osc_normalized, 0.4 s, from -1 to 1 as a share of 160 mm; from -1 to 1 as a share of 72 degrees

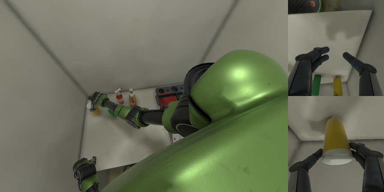R 708 50 950, 20 46 -87, -92 39 0, 61, tips 0 -38 145, 12 39 147, -12 41 147. L 349 254 891, 30 -11 -95, 58 81 10, 34, tips 0 26 146, 12 -25 146, -12 -25 147. Base. Head -38 57. Camera 89 -42 1781, 42 -34 -84, -62 -78 0

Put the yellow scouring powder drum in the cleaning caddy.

[-0.055, -0.396, 0.511, -0.013, 0.001, -0.129, 0.26, 0.000, 0.000, 0.000, 0.000, 0.000, 0.000, 0.000, 0.000, 0.000, -0.002, -0.001, 0.001, 0.000, 0.000, 0.000, 0.46, 0.000, 0.000, 0.000, 0.000, 0.000, 0.000, 0.000, 0.000, 0.000, 0.000, 0.000, 0.000, 0.000, 0.000]
